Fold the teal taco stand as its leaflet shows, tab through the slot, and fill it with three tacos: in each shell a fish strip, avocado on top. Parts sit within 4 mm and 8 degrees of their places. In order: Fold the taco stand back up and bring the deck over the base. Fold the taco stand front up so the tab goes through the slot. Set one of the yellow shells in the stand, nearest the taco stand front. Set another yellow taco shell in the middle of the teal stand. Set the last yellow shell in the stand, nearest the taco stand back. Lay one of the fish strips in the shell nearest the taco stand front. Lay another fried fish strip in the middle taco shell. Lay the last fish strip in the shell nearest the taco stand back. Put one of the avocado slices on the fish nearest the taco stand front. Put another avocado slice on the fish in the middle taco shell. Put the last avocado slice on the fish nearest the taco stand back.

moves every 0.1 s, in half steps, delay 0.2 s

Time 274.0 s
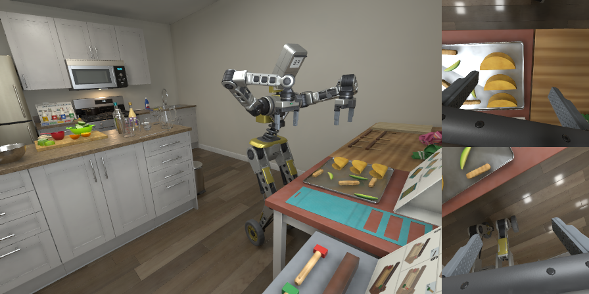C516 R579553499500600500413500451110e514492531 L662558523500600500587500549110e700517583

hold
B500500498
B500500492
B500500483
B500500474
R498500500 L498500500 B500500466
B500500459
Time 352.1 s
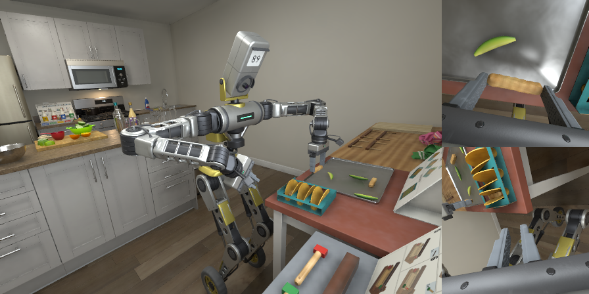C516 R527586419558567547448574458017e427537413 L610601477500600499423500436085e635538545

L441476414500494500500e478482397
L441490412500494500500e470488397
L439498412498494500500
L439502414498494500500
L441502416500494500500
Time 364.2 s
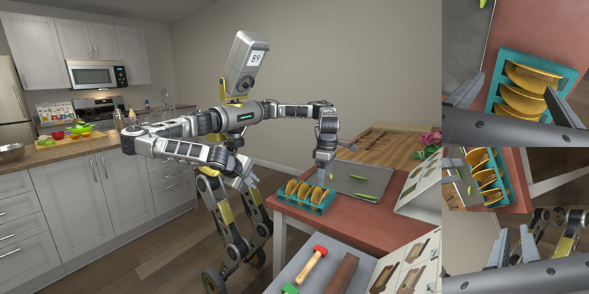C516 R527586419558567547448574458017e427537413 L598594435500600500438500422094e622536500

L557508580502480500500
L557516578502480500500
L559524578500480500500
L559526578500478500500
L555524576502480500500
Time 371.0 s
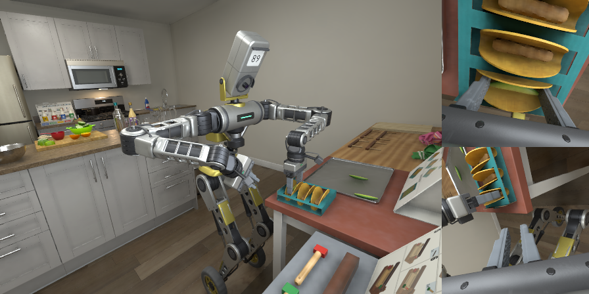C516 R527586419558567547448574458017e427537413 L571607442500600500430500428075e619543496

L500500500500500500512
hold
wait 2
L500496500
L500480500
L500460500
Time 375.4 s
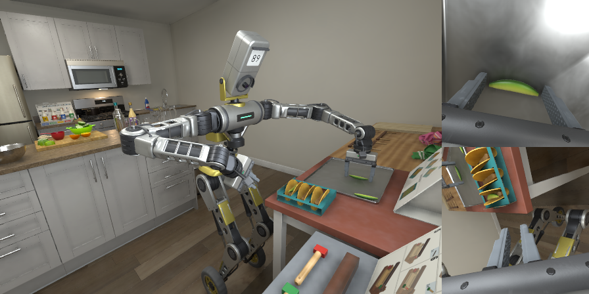C516 R527586419558567547448574458017e427537413 L653612467500600500429500571087e634543535

L498500500500500500497
hold
L500500500500500500497
hold
L500500500500500500497
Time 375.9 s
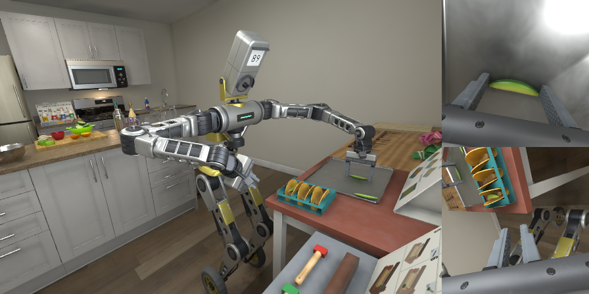C516 R527586419558567547448574458017e427537413 L653612467500600500429500571080e634543535

hold
hold
hold
hold
L500482500
L496466498500498500500
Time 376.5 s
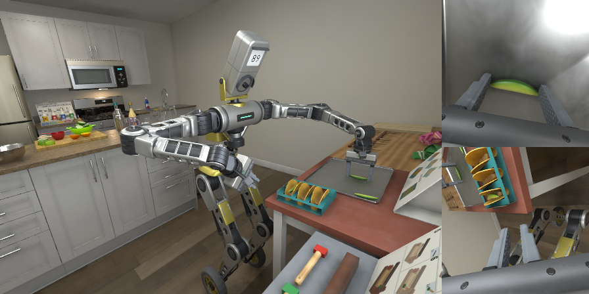C516 R527586419558567547448574458017e427537413 L653612467500600500429500571074e634543535

L480466491500486500500
L461474483502474500500
L441474474502464500500e499482482
L427474467500454500500
L417472463500448500500
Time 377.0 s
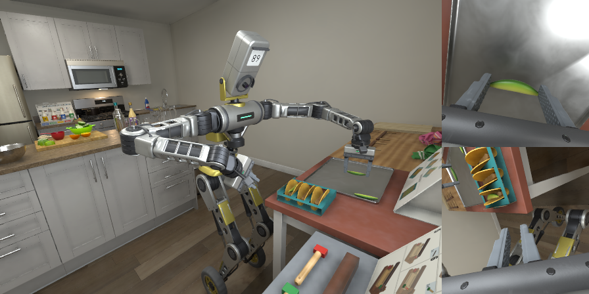C516 R527586419558567547448574458017e427537413 L649605465500600500422500563074e634541535

L413472461500446500500
L413472461500444500500
L413472461500442500500
L411476461500442500500
L409482461500444502500
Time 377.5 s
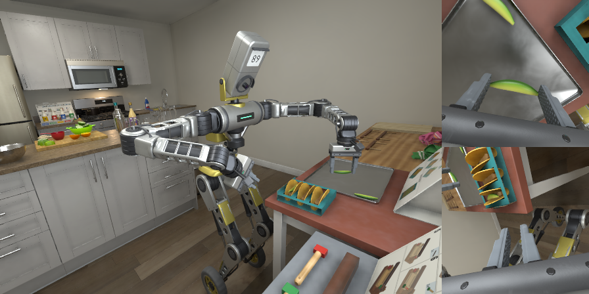C516 R527586419558567547448574458017e427537413 L627598455500600501402500520074e633537526

L409492459500444502500
L409498459500444500500
L409502459500444500500
L411502461498444500500
L421502465498450500500
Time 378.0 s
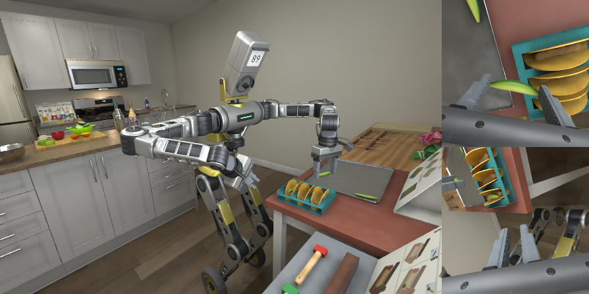C516 R527586419558567547448574458017e427537413 L599594442500600501407500462074e628536510

L435502470500458500500
L453500480500470500500e475496465
L470500487500482500500e483494479
L486500492500490502500e494498490
hold
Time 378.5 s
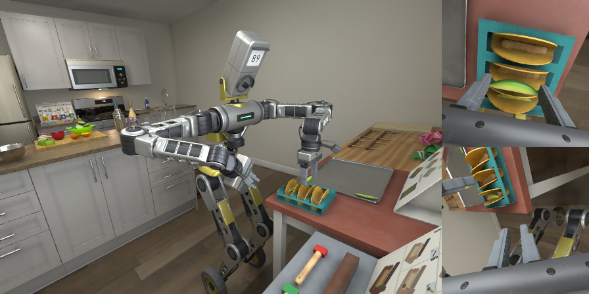C516 R527586419558567547448574458017e427537413 L581594434500600500428501430074e619536496

hold
hold
L502514498498500498500
L502528498
L502538500
L502542500
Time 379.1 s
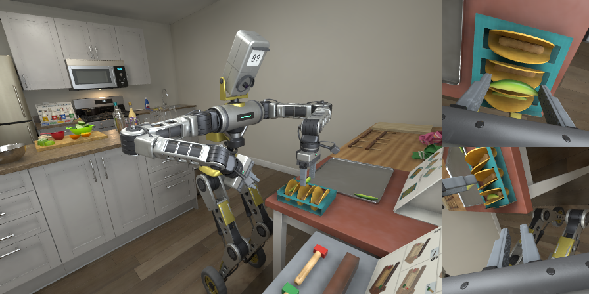C516 R527586419558567547448574458017e427537413 L580595433500600500431500428074e618536495

L500538500
L500528498
L500520500
L500514500
L502508500
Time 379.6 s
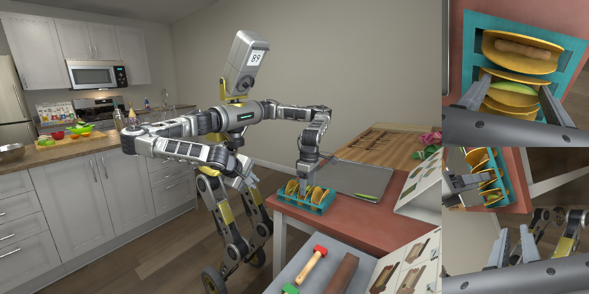C516 R527586419558567547448574458017e427537413 L580605433500600500431500428074e618541494

hold
L500500500
hold
L500500500500500500510
hold
hold
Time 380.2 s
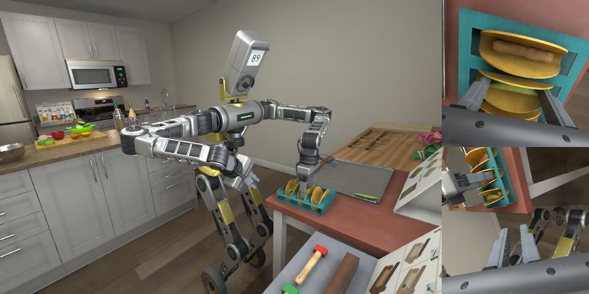C516 R527586419558567547448574458017e427537413 L581607433500600500431500428074e617542494

hold
L500496500
L500486500
L500472500
L500460500
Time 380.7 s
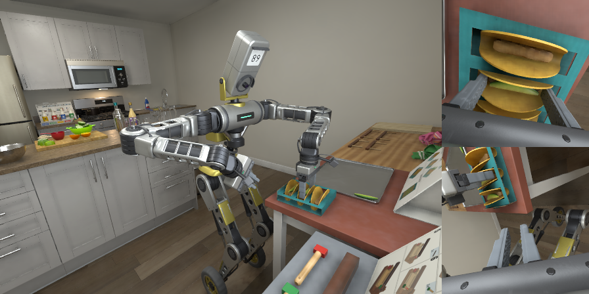C516 R527586419558567547448574458017e427537413 L581607433500600500431500428084e617542494

L500456500
L500462500
L500470500
L498484500
L500494500
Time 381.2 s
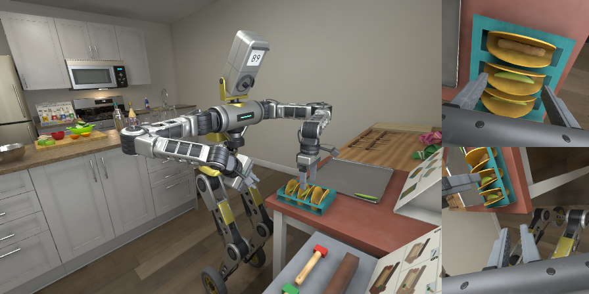C516 R527586419558567547448574458017e427537413 L581597433500600500431500428084e618537495

hold
hold
L520496497500500500460
L546492494500498500460
L576494489500494500460
L598498487500492500500
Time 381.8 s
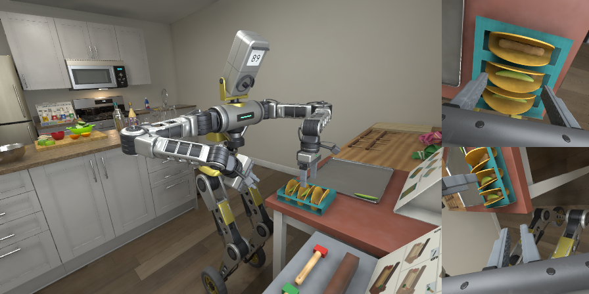C516 R527586419558567547448574458017e427537413 L582595433501600500431500428084e619536495

L608498486500492500500
L608498488500492500460
L608498486500492500486
L608502486498492498500
L600514487498492498500
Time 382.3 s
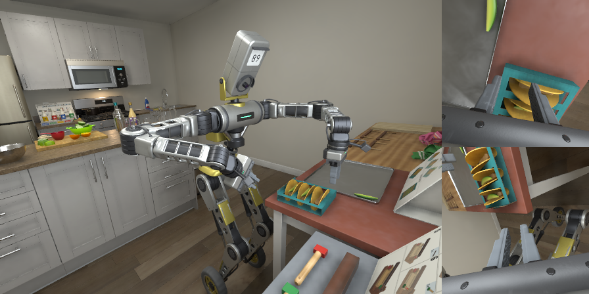C516 R527586419558567547448574458017e427537413 L608594430500600500436500423041e622536500

L588528489500492500500
L562540492500494500500
L536542495500496498500
L516526495
hold
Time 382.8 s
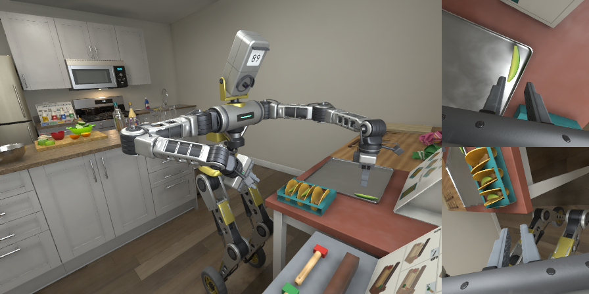C516 R527586419558567547448574458017e427537413 L633599427499600500441499419030e621539498

hold
L498500500
L502502498500498500500
L512510490
L519522481
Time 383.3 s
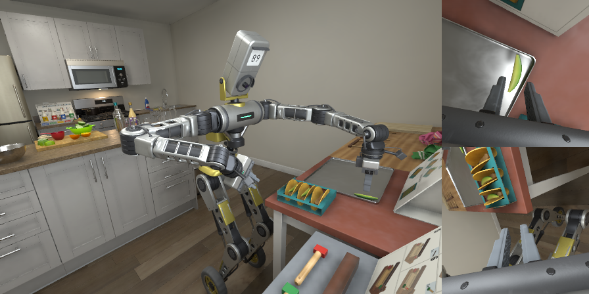C516 R527586419558567547448574458017e427537413 L635602427500600500442500419030e620541497

L521532481
L518538485
L510534492
L502524498
L500512500
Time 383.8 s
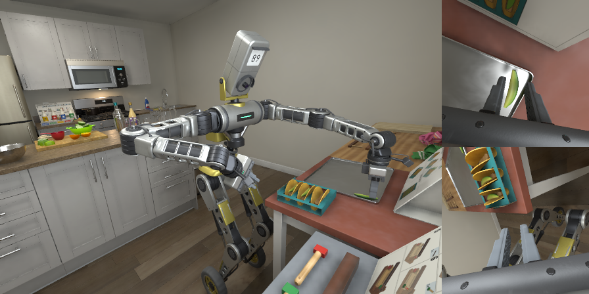C516 R527586419558567547448574458017e427537413 L639609423500600500443500418030e613544489

hold
hold
L500512500502500500497
hold
L502512502502498498497
hold
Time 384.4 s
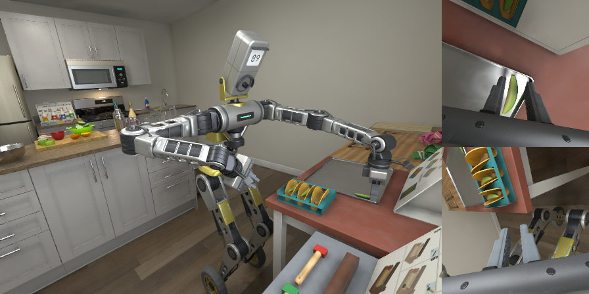C516 R527586419558567547448574458017e427537413 L639611422499600499442499418027e611546488

L502512504502500498497
hold
L504512506
hold
hold
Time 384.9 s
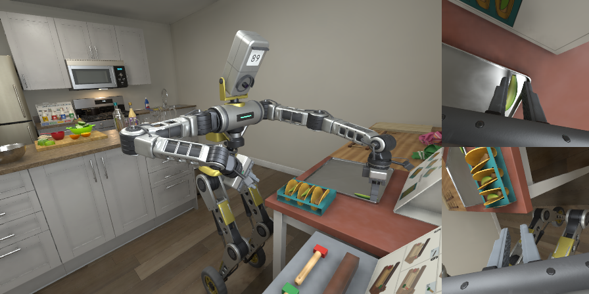C516 R527586419558567547448574458017e427537413 L639611422500600499443499418022e612546488

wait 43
L502508512
L501504520
L497504528
L495504530
L495508526
L497510520
